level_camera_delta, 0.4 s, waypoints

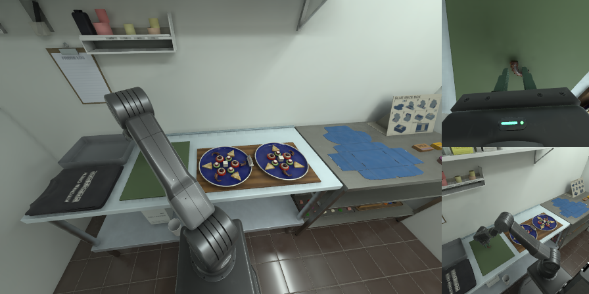R -398 670 636, 0 100 0, 87 0 49, 28. Base. Head -7 42. Camera 718, 0 67 74, 100 0 0

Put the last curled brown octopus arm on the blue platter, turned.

R499522501 B500500500 E501500
